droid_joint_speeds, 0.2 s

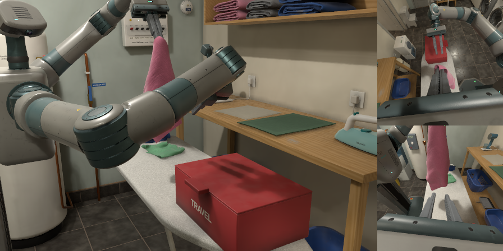R joints 94 80 -75 99 -36 86 -54, 490 -373 1156, 1 82 -57, 98 -10 -14, 30. L joints 127 12 -81 84 -49 71 -9, 490 -170 1355, 0 -61 -79, -100 0 0, 2. Torso joints 665. Base. Camera 38 -1261 1369, 44 86 -25, 89 -46 -2

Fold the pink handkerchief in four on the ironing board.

[0.00, 0.00, 0.00, 0.00, 0.00, 0.00, 0.00, 0.77, 0.00, 0.00, 0.00, -0.01, 0.00, 0.01, 0.00, 1.00, 0.000, 0.000, 0.000, 0.00]
